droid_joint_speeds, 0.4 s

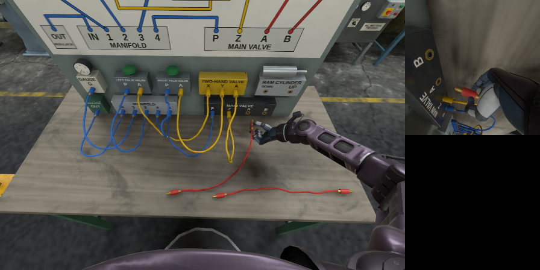R joints 47 52 -75 75 130 -35 108, 546 -174 881, 54 84 -2, -11 5 -99, 3, tips 13 27 90, 15 48 91, 5 38 52, -9 35 47, -18 35 42. Torso joints 735. Base. Head 2 56. Camera 122 -1 1444, 56 2 -83, 3 -100 0

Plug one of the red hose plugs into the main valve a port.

[0.11, -0.23, -0.04, -0.39, 0.05, -0.14, -0.01, 1.00, 0.000, 0.000, 0.000, 0.000, 0.000, 0.000, 0.000, 0.000, 0.000, 0.000, 0.000, 0.000, 0.000, 0.000, 0.000, -0.002, 0.000, 0.000, 0.000, 0.00, 0.00]
